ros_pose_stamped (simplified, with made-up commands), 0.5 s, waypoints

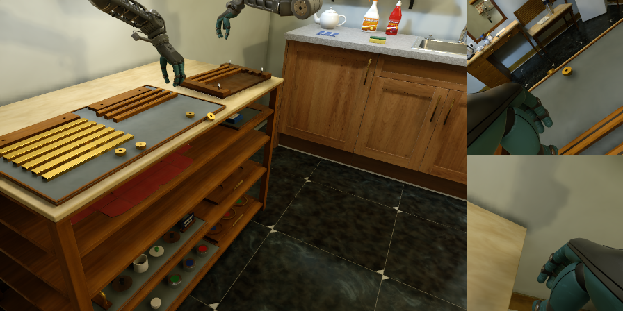R 364 -292 974, 0 0 -100, 100 0 0, 26, tips 15 27 124, 24 67 125, 6 67 125, -10 40 66. L 73 216 899, 3 -1 -100, 96 28 3, 26, tips 15 -26 124, 24 -67 125, 6 -67 125, -10 -40 66. Base. Camera -983 887 1295, 62 -60 -50, -67 -74 5
right_pose: {position: {x: 0.3641, y: -0.2919, z: 0.9738}, orientation: {x: -0.707, y: -0.707, z: -0.002, w: 0.000}}
right_gripper: {position: 0.0256}
right_thumb: {thumb_x: 0.0154, thumb_y: 0.0266, thumb_z: 0.1242}
right_index: {index_x: 0.0236, index_y: 0.0668, index_z: 0.1255}
right_middle: {middle_x: 0.0060, middle_y: 0.0675, middle_z: 0.1250}
right_ring: {ring_x: -0.0101, ring_y: 0.0400, ring_z: 0.0662}
left_pose: {position: {x: 0.0727, y: 0.2162, z: 0.8986}, orientation: {x: 0.601, y: 0.799, z: 0.006, w: 0.018}}
left_gripper: {position: 0.0263}
left_thumb: {thumb_x: 0.0150, thumb_y: -0.0258, thumb_z: 0.1243}
left_index: {index_x: 0.0236, index_y: -0.0673, index_z: 0.1252}
left_middle: {middle_x: 0.0063, middle_y: -0.0669, middle_z: 0.1252}
left_ring: {ring_x: -0.0101, ring_y: -0.0405, ring_z: 0.0661}
base: {forward: 0.0000, left: 0.0000, turn_left: 0.000}

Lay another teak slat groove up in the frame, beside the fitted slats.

right_pose: {position: {x: 0.3640, y: -0.2918, z: 0.9739}, orientation: {x: -0.707, y: -0.707, z: -0.001, w: 0.000}}
right_gripper: {position: 0.0260}
right_index: {index_x: 0.0237, index_y: 0.0670, index_z: 0.1255}
right_middle: {middle_x: 0.0060, middle_y: 0.0668, middle_z: 0.1255}
right_ring: {ring_x: -0.0101, ring_y: 0.0399, ring_z: 0.0656}
left_pose: {position: {x: 0.0429, y: 0.3418, z: 0.8804}, orientation: {x: 0.593, y: 0.805, z: -0.003, w: -0.004}}
left_thumb: {thumb_x: 0.0152, thumb_y: -0.0252, thumb_z: 0.1243}
left_index: {index_x: 0.0236, index_y: -0.0674, index_z: 0.1251}
left_middle: {middle_x: 0.0063, middle_y: -0.0671, middle_z: 0.1253}
left_ring: {ring_x: -0.0101, ring_y: -0.0404, ring_z: 0.0662}
base: {forward: 0.0001, left: -0.0001, turn_left: 0.000}
